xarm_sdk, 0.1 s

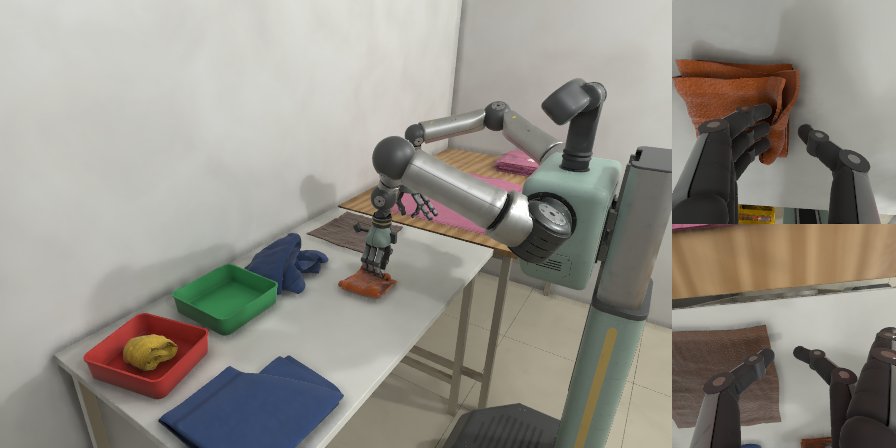R 611 -254 82, -2 0 -100, -100 3 2, 21, tips 0 -20 145, 23 101 131, 0 19 147, -23 101 131. L 527 114 41, 0 4 -100, -6 -100 -4, 32, tips 0 26 145, 23 -23 147, 0 -24 146, -23 -23 147. Base. Camera -90 1233 764, 52 -75 -41, -82 -57 0
right.set_servo_cartesian([611.2, -253.8, 82.1, 178.6, -0.2, -91.7])
right.set_gripper_position(144)
right.move_thumb(0.0, -20.4, 144.7)
right.move_index(23.0, 100.7, 131.0)
right.move_middle(0.0, 18.6, 146.9)
right.move_ring(-23.0, 100.6, 131.0)
left.set_servo_cartesian([526.8, 114.0, 40.8, -177.6, 0.0, -3.3])
left.set_gripper_position(214)
left.move_thumb(0.0, 25.6, 144.7)
left.move_index(23.0, -23.0, 146.6)
left.move_middle(0.0, -23.9, 146.5)
left.move_ring(-23.0, -23.5, 146.6)
base.move(0.0, 0.0, 0.0)

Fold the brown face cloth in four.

right.set_servo_cartesian([611.1, -253.9, 82.1, 178.6, -0.2, -91.7])
right.set_gripper_position(148)
right.move_thumb(0.0, -21.0, 145.1)
right.move_index(23.0, 103.2, 128.5)
right.move_middle(0.0, 19.0, 147.0)
right.move_ring(-23.0, 103.6, 128.1)
left.set_servo_cartesian([525.9, 105.3, 41.0, -177.9, 0.1, -3.3])
left.set_gripper_position(213)
left.move_thumb(0.0, 25.1, 144.5)
left.move_index(23.0, -23.2, 146.5)
left.move_middle(0.0, -24.4, 146.0)
left.move_ring(-23.0, -23.4, 146.6)
base.move(0.0, 0.1, 0.0)
